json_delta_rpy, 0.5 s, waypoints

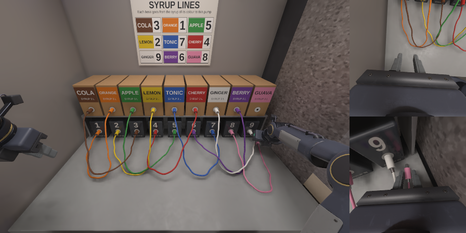R 614 -459 27, 61 -19 -77, -29 -96 0, 21. L 342 386 218, 43 0 -90, 0 -100 0, 30. Base. Head 0 31. Camera 62 0 515, 86 0 -52, 0 -100 0

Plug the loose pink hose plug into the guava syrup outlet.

{"right": {"position": {"x": 3.2, "y": -1.0, "z": -10.5}, "grip": 0.00}, "left": {"position": {"x": -0.2, "y": 0.2, "z": 0.0}}, "base": {"forward": 0.2, "left": 0.0, "turn_left": 0.0}, "head": {"pan": -0.1, "tilt": 0.1}}
